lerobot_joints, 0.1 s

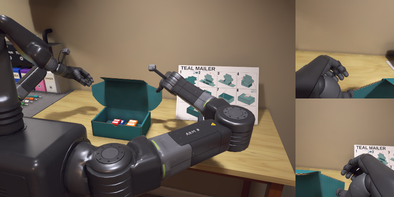R joints 97 52 -88 94 47 -34 87, 665 -184 232, 46 54 -71, 89 -23 39, 31, tips 15 24 124, 21 70 125, 4 70 125, -12 70 121, -27 72 110. L joints 75 33 -39 67 69 -65 45, 695 197 213, 13 -70 -71, -98 -19 0, 31, tips 15 -24 124, 21 -70 125, 4 -70 125, -13 -71 122, -27 -72 109. Torso joints 264. Base. Camera -304 -394 608, 88 25 -40, 26 -97 -2
{"right_j1.pos": 97.5, "right_j2.pos": 51.6, "right_j3.pos": -88.3, "right_j4.pos": 94.3, "right_j5.pos": 47.2, "right_j6.pos": -33.8, "right_j7.pos": 87.2, "right_grip.pos": 32, "right_thumb_x.pos": 14.8, "right_thumb_y.pos": 23.8, "right_thumb_z.pos": 124.3, "right_index_x.pos": 21.0, "right_index_y.pos": 69.9, "right_index_z.pos": 125.3, "right_middle_x.pos": 4.3, "right_middle_y.pos": 69.8, "right_middle_z.pos": 125.1, "right_ring_x.pos": -12.1, "right_ring_y.pos": 70.3, "right_ring_z.pos": 121.4, "right_little_x.pos": -27.0, "right_little_y.pos": 72.3, "right_little_z.pos": 109.6, "left_j1.pos": 75.0, "left_j2.pos": 33.2, "left_j3.pos": -38.5, "left_j4.pos": 67.4, "left_j5.pos": 69.3, "left_j6.pos": -64.5, "left_j7.pos": 45.0, "left_grip.pos": 32, "left_thumb_x.pos": 15.1, "left_thumb_y.pos": -23.9, "left_thumb_z.pos": 124.5, "left_index_x.pos": 20.8, "left_index_y.pos": -69.7, "left_index_z.pos": 125.4, "left_middle_x.pos": 4.2, "left_middle_y.pos": -69.6, "left_middle_z.pos": 125.1, "left_ring_x.pos": -12.6, "left_ring_y.pos": -70.8, "left_ring_z.pos": 121.8, "left_little_x.pos": -27.4, "left_little_y.pos": -72.4, "left_little_z.pos": 109.2, "t1.pos": 263.8, "forward.pos": 0.0, "left.pos": 0.0, "turn_left.pos": 0.0}

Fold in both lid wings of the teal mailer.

{"right_j1.pos": 100.0, "right_j2.pos": 48.6, "right_j3.pos": -89.2, "right_j4.pos": 81.9, "right_j5.pos": 77.0, "right_j6.pos": -33.7, "right_j7.pos": 64.2, "right_grip.pos": 33, "right_thumb_x.pos": 14.9, "right_thumb_y.pos": 23.2, "right_thumb_z.pos": 124.1, "right_index_x.pos": 21.1, "right_index_y.pos": 69.9, "right_index_z.pos": 125.4, "right_middle_x.pos": 4.3, "right_middle_y.pos": 69.8, "right_middle_z.pos": 125.1, "right_ring_x.pos": -12.1, "right_ring_y.pos": 70.2, "right_ring_z.pos": 121.4, "right_little_x.pos": -27.1, "right_little_y.pos": 72.4, "right_little_z.pos": 109.6, "left_j1.pos": 75.2, "left_j2.pos": 33.2, "left_j3.pos": -38.5, "left_j4.pos": 67.4, "left_j5.pos": 69.3, "left_j6.pos": -64.6, "left_j7.pos": 45.1, "left_grip.pos": 32, "left_thumb_x.pos": 15.2, "left_thumb_y.pos": -23.5, "left_thumb_z.pos": 124.5, "left_index_x.pos": 20.8, "left_index_y.pos": -69.6, "left_index_z.pos": 125.4, "left_middle_x.pos": 4.2, "left_middle_y.pos": -69.8, "left_middle_z.pos": 125.2, "left_ring_x.pos": -12.7, "left_ring_y.pos": -70.7, "left_ring_z.pos": 121.8, "left_little_x.pos": -27.4, "left_little_y.pos": -72.9, "left_little_z.pos": 109.1, "t1.pos": 262.9, "forward.pos": 0.0, "left.pos": 0.0, "turn_left.pos": 0.0}
